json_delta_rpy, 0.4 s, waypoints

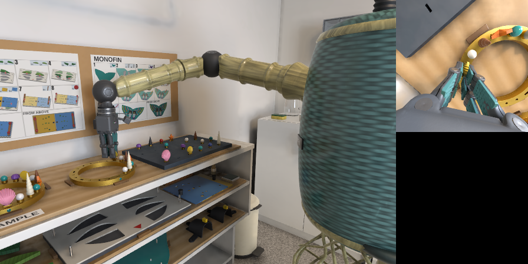R 845 -181 879, 0 0 -100, -11 99 0, 9. Base. Camera 332 661 1162, 19 -96 -21, -98 -20 0

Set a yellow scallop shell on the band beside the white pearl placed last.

{"arm": {"position": {"x": 0.2, "y": 0.2, "z": -3.7}, "rotation": {"roll": 0.1, "pitch": -0.1, "yaw": 0.0}, "grip": 0.00}}
